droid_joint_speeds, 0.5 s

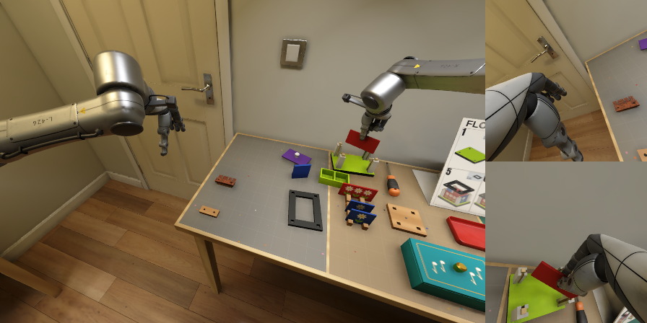R joints 99 59 -110 65 -102 60 -102, 785 -407 157, 3 -4 -100, 71 -70 5, 0, tips 17 42 135, 18 59 136, 7 48 74, -11 45 66. L joints 62 70 -47 131 60 -88 72, 604 241 238, 0 0 -100, -100 0 0, 104, tips 9 10 133, 25 -112 135, 7 -113 135, -11 -113 131. Torso joints 659. Camera 140 6 566, 75 5 -66, 7 -100 0

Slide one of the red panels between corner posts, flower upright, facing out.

[-0.39, 0.05, 0.40, -0.41, 0.58, -0.60, -1.70, 1.00, 0.000, 0.000, 0.000, 0.000, 0.000, 0.000, 0.000, 0.000, 0.000, 0.000, 0.000, 0.000, 0.00, 0.00, 0.00, 0.00, 0.00, 0.00, 0.00, 0.00, 0.000, 0.000, 0.000, 0.000, 0.000, 0.000, 0.000, 0.000, 0.000, 0.000, 0.000, 0.000, 0.000]
